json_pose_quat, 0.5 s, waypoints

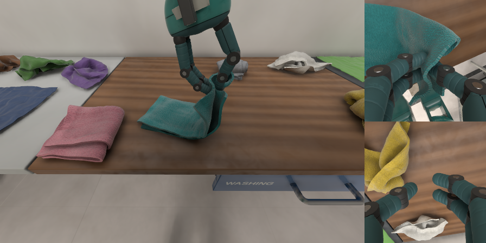R 435 -410 961, 17 1 -99, 18 98 4, 18, tips 0 -19 145, 12 17 147, -12 17 147. L 411 -55 912, -10 -33 -94, -29 -89 35, 0, tips 0 12 146, 12 -5 146, -12 -5 147. Base. Head 0 45. Camera 189 0 1034, 71 0 -71, 0 -100 0
{"right": {"position": [0.435, -0.410, 0.961], "rotation": [0.086, 0.090, 0.992, 0.011], "gripper": 0.018, "thumb": [0.000, -0.019, 0.145], "index": [0.012, 0.017, 0.147], "middle": [-0.012, 0.017, 0.147]}, "left": {"position": [0.411, -0.055, 0.912], "rotation": [0.176, 0.972, -0.151, -0.026], "gripper": 0.000, "thumb": [0.000, 0.012, 0.146], "index": [0.012, -0.005, 0.146], "middle": [-0.012, -0.005, 0.147]}, "base": [0.000, 0.000, 0.000], "head": [0.001, 0.785]}

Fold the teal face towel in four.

{"right": {"thumb": [0.000, -0.018, 0.145], "index": [0.012, 0.018, 0.147], "middle": [-0.012, 0.017, 0.146]}, "left": {"position": [0.425, -0.009, 0.914], "rotation": [0.266, 0.952, -0.148, -0.039], "thumb": [0.000, -0.003, 0.140], "index": [0.012, 0.005, 0.142], "middle": [-0.012, 0.005, 0.142]}}
